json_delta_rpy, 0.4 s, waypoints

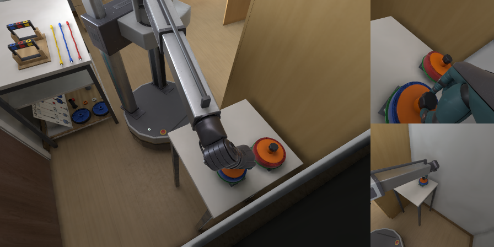R 758 -322 871, 0 0 -100, 43 90 0, 11, tips 15 26 122, 15 69 123, 6 37 86, -8 31 78, -18 32 70. Base. Camera 775 -644 1528, -33 43 -84, 77 64 2

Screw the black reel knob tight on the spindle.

{"arm": {"position": {"x": 0.5, "y": 0.3, "z": 0.0}, "rotation": {"roll": -0.1, "pitch": -0.1, "yaw": -32.0}, "grip": 0.00, "thumb": {"thumb_x": 4.6, "thumb_y": 30.5, "thumb_z": -13.7}, "index": {"index_x": 5.9, "index_y": -34.0, "index_z": -11.9}, "middle": {"middle_x": 0.0, "middle_y": -2.0, "middle_z": -4.0}, "ring": {"ring_x": 0.0, "ring_y": -1.0, "ring_z": -4.0}, "little": {"little_x": 1.0, "little_y": -1.0, "little_z": -4.0}}, "base": {"forward": 0.0, "left": 0.7, "turn_left": 0.0}}
